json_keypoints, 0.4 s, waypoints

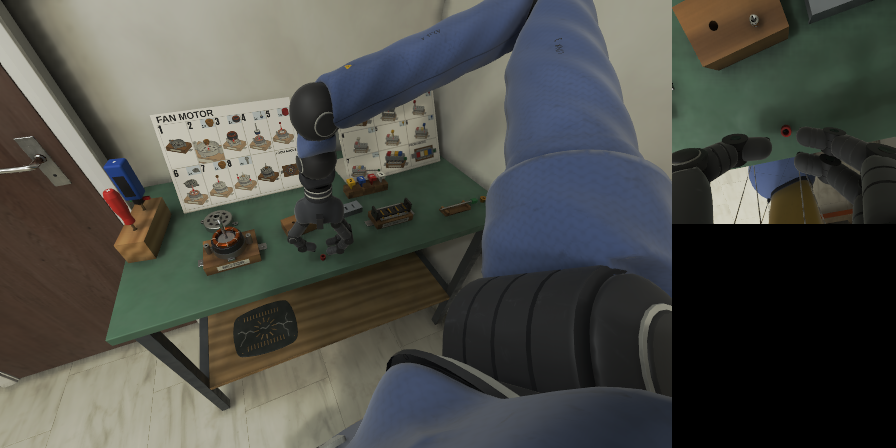R 506 -313 43, 1 0 -100, -56 -83 0, 24, tips 0 -24 158, 15 22 160, -15 22 160. Base. Camera 119 -59 570, 57 -45 -69, -62 -79 0
{"arm": {"points": [504.8, -312.7, 163.1, 517.8, -294.6, 43.2, 493.3, -331.1, 43.1], "thumb": [0.0, -24.4, 158.0], "index": [15.2, 22.0, 159.7], "middle": [-15.2, 22.2, 159.8]}, "base": [0.0, 0.0, 0.000]}

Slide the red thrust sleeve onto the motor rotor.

{"arm": {"points": [501.5, -311.7, 124.4, 514.1, -293.0, 4.3, 488.7, -331.0, 4.4], "thumb": [0.0, -24.8, 159.0], "index": [15.2, 23.5, 159.8], "middle": [-15.2, 23.4, 159.8]}}
